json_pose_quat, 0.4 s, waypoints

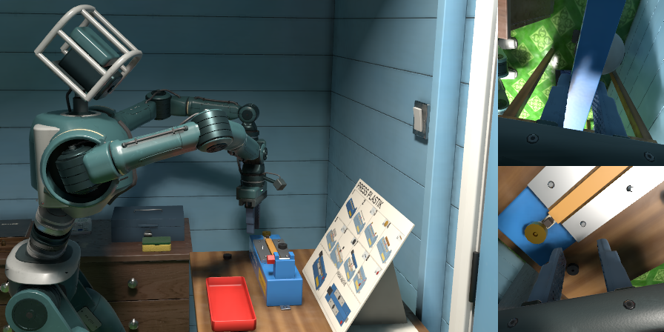R 483 13 918, 1 0 -100, -44 -90 -1, 37. L 519 406 972, 0 -1 -100, 100 -1 0, 25. Base. Camera 230 -1763 1477, 13 97 -21, 99 -13 2
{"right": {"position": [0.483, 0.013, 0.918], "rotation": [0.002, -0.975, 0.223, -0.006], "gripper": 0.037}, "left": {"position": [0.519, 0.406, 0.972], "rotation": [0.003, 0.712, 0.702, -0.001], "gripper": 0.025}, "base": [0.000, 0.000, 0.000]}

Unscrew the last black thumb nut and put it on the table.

{"right": {"position": [0.523, -0.032, 0.926], "rotation": [0.000, -0.773, 0.635, -0.002]}, "left": {"position": [0.519, 0.406, 0.973], "gripper": 0.000}}
